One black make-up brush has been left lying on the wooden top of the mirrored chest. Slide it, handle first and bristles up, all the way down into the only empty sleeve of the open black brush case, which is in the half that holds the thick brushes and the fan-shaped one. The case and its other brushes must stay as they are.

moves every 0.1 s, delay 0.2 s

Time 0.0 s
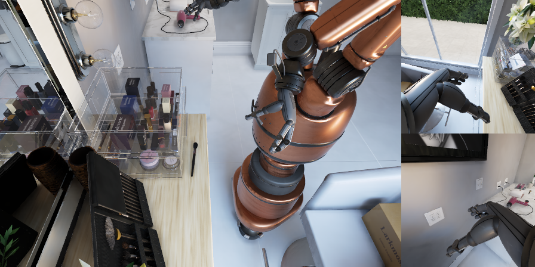C548 R494607539428562468457497590081t513490603i518589604m503590605r489590602e595529525 L542602347429567478451474583081t513510603i518411604m503411605r489410602e625525389

hold
Lm500501500
Li498500500m500516499r500509501
Li496500500m500537488r500536496
Li496500500m501547468r502554473
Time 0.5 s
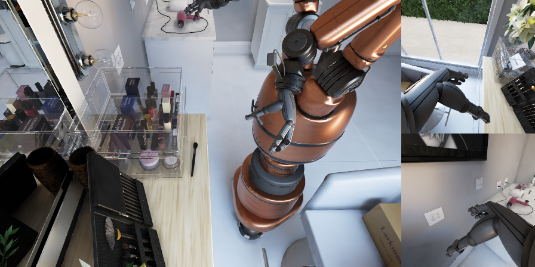C548 R494607539428562468457497590081t513490603i518589604m503590605r489590602e595529525 L542602347429567478451474583081t513510603i518411604m503412605r489410602e625525389

Li497500500m502535463r502544457
Lr502520462
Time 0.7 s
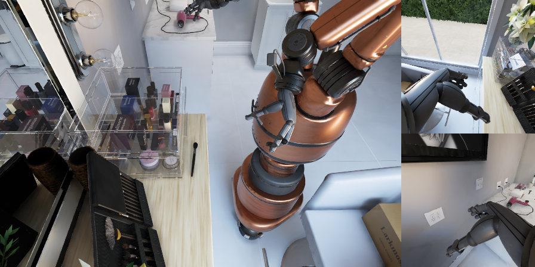C548 R494607539428562468457497590081t513490603i518589604m503590605r489590602e595529525 L542602347429567478451474583073t513510603i515411604m503439599r489435602e625525389

hold
Lm500501494r500501494
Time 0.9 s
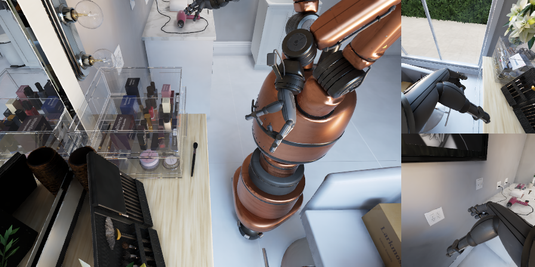C548 R494607539428562468457497590081t513490603i518589604m503590605r489590602e595529525 L542602347429567478451474583062t513510603i513411604m505462572r491466569e625525389

Lt500499500i500501500m500500496r500499496
L497502502499502498500t500492501i500509500
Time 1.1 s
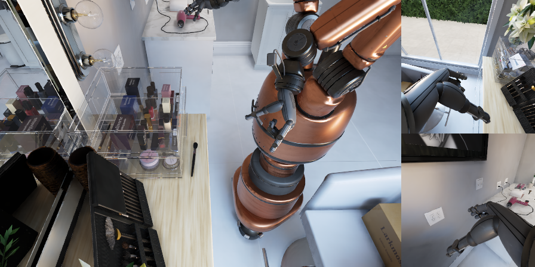C548 R494607539428562468457497590081t513490603i518589604m503590605r489590602e595529525 L542602347429567478451474583061t513511603i513411604m505464566r491467559e625525389

L492506506497505496500t500488496i500514493
L486511511495508493500t500486490i500515487
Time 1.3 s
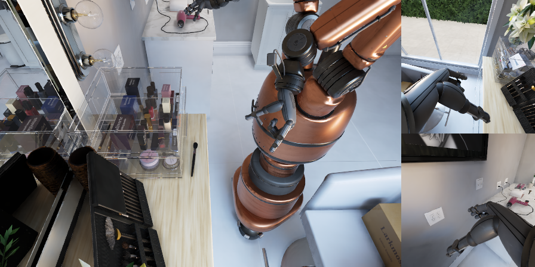C548 R494607539428562468457497590081t513490603i518589604m503590605r489590602e595529525 L541602347429567478451475583059t513510603i513413604m505464563r491467557e625525389

L482515515494510490500t500488487i500511488
L481516517493512489500t500490490i500510493
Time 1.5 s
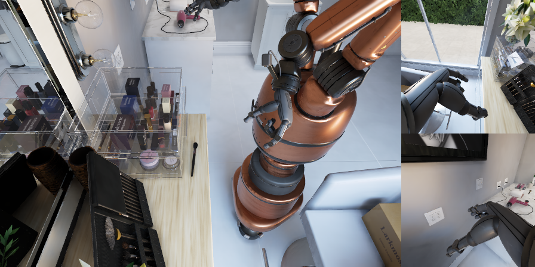C548 R494608539428562468457497590081t513490603i518589604m503590605r489590602e595529525 L539604349430569480454479586044t513500603i513425601m505464563r491466556e623525388

L482516517492513490500t501489495i501509498
L484517516492513490500t501491498i501505500
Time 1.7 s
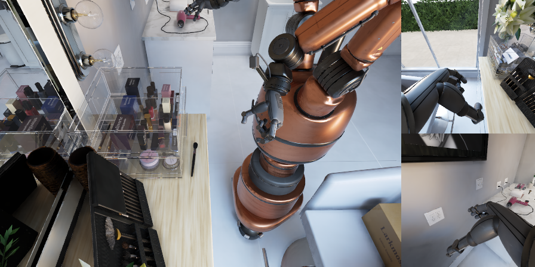C548 R494608539428562468457497590081t513490603i518589604m503590605r489590602e595529525 L535608352435574482460487591033t513493594i513431592m505464563r491466556e617525385

L485517516492513490500t500495499i500503500
L486517517492513490500
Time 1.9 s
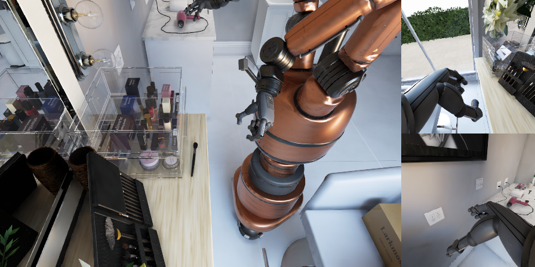C548 R494608539428562468457497590081t513490603i518589604m503590605r489590602e595529525 L531611356439577483468496595024t514486591i514437591m505464563r491466556e611526382

L486517517492513490500i500501500
L487516516492513490500t500499500
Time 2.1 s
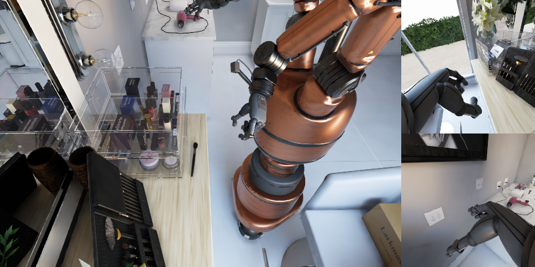C548 R494608539428562468457497590081t513490603i518589604m503590605r489590602e595529525 L528615360444581484478504597020t514483590i514438591m505464563r491466556e604527379

L489516516492513491500t500502500i500501500
L490516516492513491500t500498500i500504499m500500498r500500499
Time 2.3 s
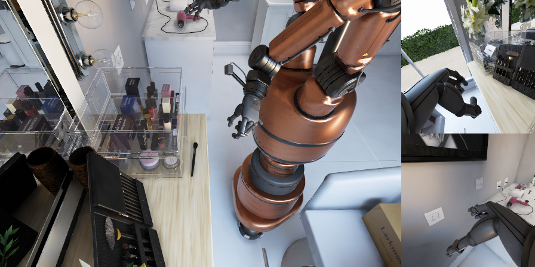C548 R494608539428562468457497590081t513490603i518589604m503590605r489590602e595529525 L525619363448584484488511599019t513483590i514439591m505464563r491466556e598529377

L490517516492513491500t500499500i500500501m500500499
L490517515492514491500i500499500
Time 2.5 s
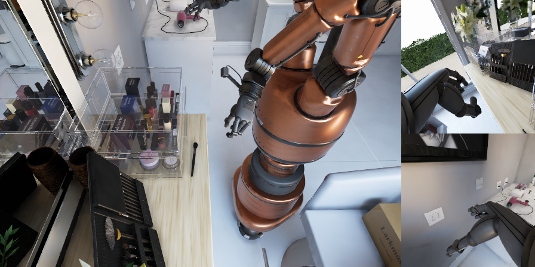C548 R494608539428562468457497590081t513490603i518589604m503590605r489590602e595529525 L523623367453587484499518598019t513483590i514440591m505464563r491466556e592531376

L491516515491514492500m500500501
L492516515491514492500r500500501
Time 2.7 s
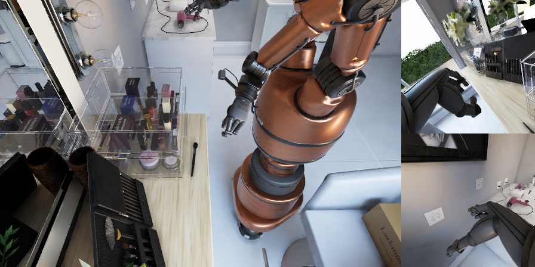C548 R494608539428562468457497590081t513490603i518589604m503590605r489590602e595529525 L521627370457589483510524597017t513482590i514441592m505464562r491466555e586534375

L492516516492514492500
L493516515492513492500
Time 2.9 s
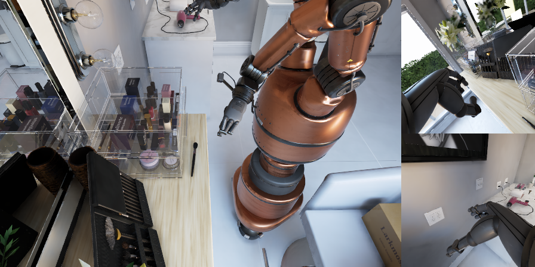C548 R494608539428562468457497590081t513490603i518589604m503590605r489590602e595529525 L519631374461590481522529593018t513482590i514439591m505464562r491466555e580536375

L493516515492513492500
L493516515492514492500
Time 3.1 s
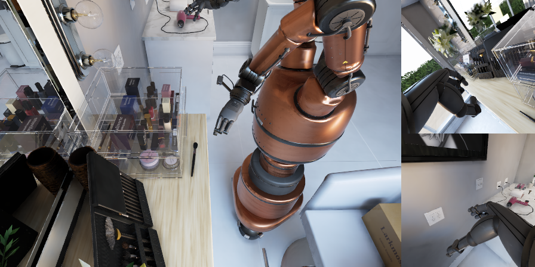C548 R494608539428562468457497590081t513490603i518589604m503590605r489590602e595529525 L518634377465591479534533588018t513482590i514439591m505464563r491466556e575539375

L494515515492514492500
L495515515492514492500
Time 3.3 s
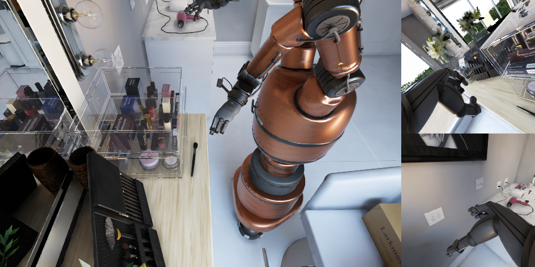C548 R494608539428562468457497590081t513490603i518589604m503590605r489590602e595529525 L516638380468592477545536582018t513482590i514439591m505464563r491466556e570542376

L495515515492515492500
L495516515492515492500e483514503
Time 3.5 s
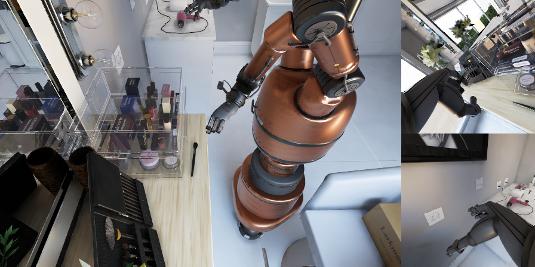C548 R494608539428562468457497590081t513490603i518589604m503590605r489590602e595529525 L515641383471592474555538574018t513482590i514439591m505464563r491466556e566545377

L495516514492514493500e483515504
L495515514492514493500e485513506
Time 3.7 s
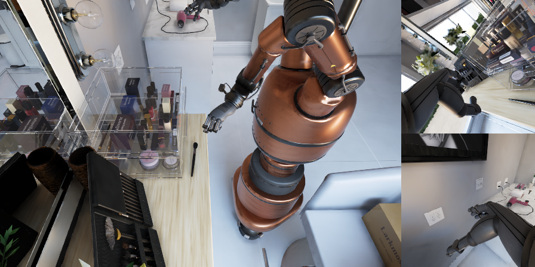C548 R494608539428562468457497590081t513490603i518589604m503590605r489590602e595529525 L514645387474592471566539565018t513482590i514439591m505464563r491466556e562547379

L496515515492514493500
L497515515492515492500
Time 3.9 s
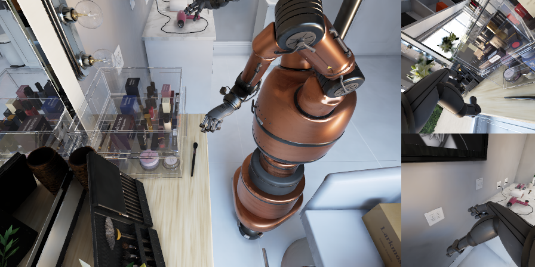C548 R494608539428562468457497590081t513490603i518589604m503590605r489590602e595529525 L513649390476592468574539555018t513482590i514439591m505464563r491466556e558551380

L497515514492515492500
L496515513492514493500
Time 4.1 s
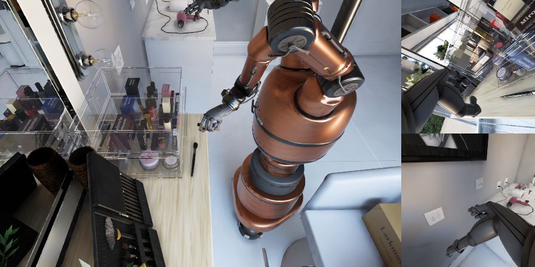C548 R494608539428562468457497590081t513490603i518589604m503590605r489590602e595529525 L512652393477591465582537544018t513482590i514439591m505464563r491466556e555553381

L496514513492514493500
L497514514492515493500
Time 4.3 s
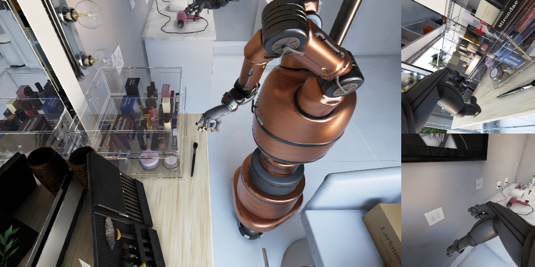C548 R494608539428562468457497590081t513490603i518589604m503590605r489590602e595529525 L511655396479590461588535532018t513482590i514439591m505464563r491466556e552555383

L497515514492515493500
L497513512493513493500
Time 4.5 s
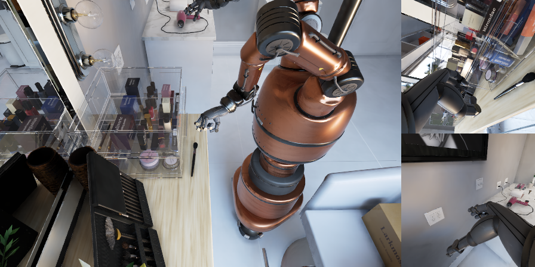C548 R494608539428562468457497590081t513490603i518589604m503590605r489590602e595529525 L510658399479588458593532520018t513482590i514439591m505464563r491466556e550558385

L498511510494511494500
L498509508495509496500
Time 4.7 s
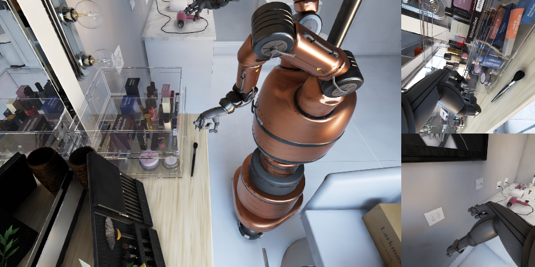C548 R494608539428562468457497590081t513490603i518589604m503590605r489590602e595529525 L510662402479587455596527507018t513482590i514439591m505464563r491466556e548560388

L499506506496507497500
L499503504498504498500
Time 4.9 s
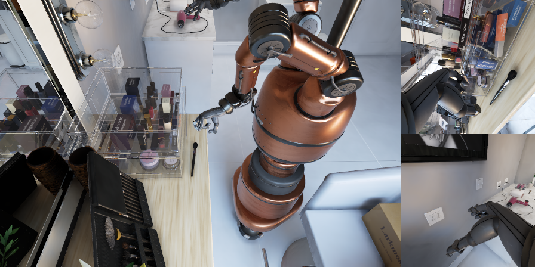C548 R494608539428562468457497590081t513490603i518589604m503590605r489590602e595529525 L509664404479586453597523499018t513482590i514439591m505464563r491466556e546561389

hold
hold
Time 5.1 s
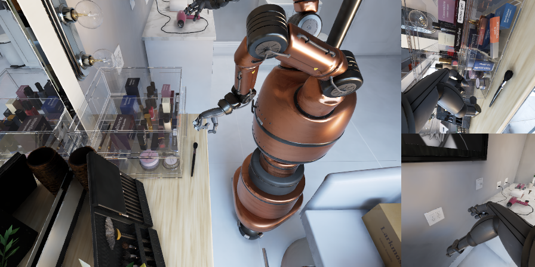C548 R494608539428562468457497590081t513490603i518589604m503590605r489590602e595529525 L509665405478585451597521493018t513482590i514439591m505464563r491466556e545562391

L501502500t501499500i500501500
L500513500500501500500t500498500i500502500r500500499e493513498
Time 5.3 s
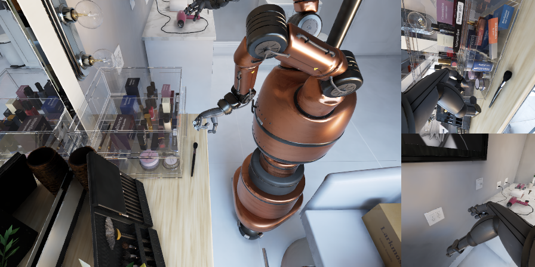C548 R494608539428562468457497590081t513490603i518589604m503590605r489590602e595529525 L509665405478585451598521493018t513482590i514439591m505464563r491466556e545562391

L498525500500501499500t501492498i501508498m500500498r500500498e488525499
L494535501t500498499i500502499m500500499r500500499e484533502
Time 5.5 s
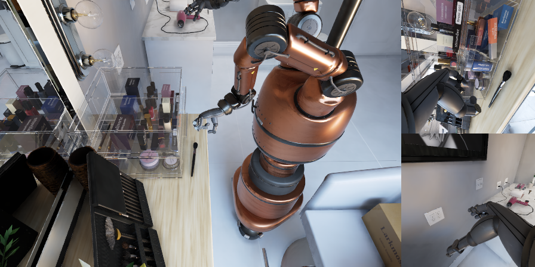C548 R494608539428562468457497590081t513490603i518589604m503590605r489590602e595529525 L509666405478585452598521493017t514481590i514440591m505464563r491466556e545562391

L490541501500501499500t501492497i501508497m500500498r500500499e483538504
L487537502500502498500t500501500i500501500m500500501r500500501
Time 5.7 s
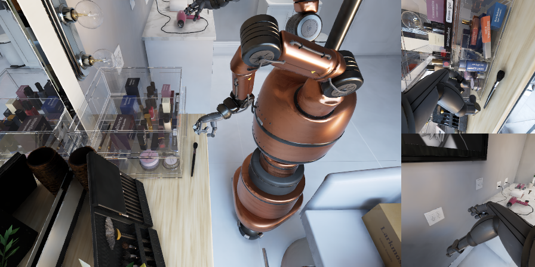C548 R494608539428562468457497590081t513490603i518589604m503590605r489590602e595529525 L508673405479585452598520492011t514477590i514444590m505464562r491466555e542568391

L485530502t501495499i501507498m500500499r500500499
L487521501500501499500t500504502i499496502m500500502r500500501
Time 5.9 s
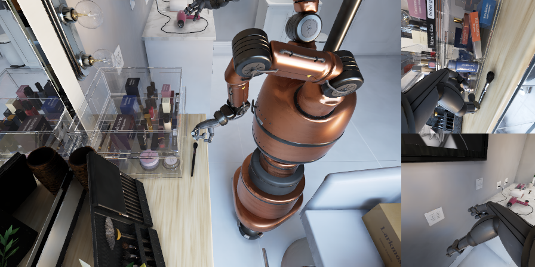C548 R494608539428562468457497590081t513490603i518589604m503590605r489590602e595529525 L505682405479585452598519491008t514475588i515446589m505464561r491466554e539576392

L491513500500501499500t500503502
L496506500
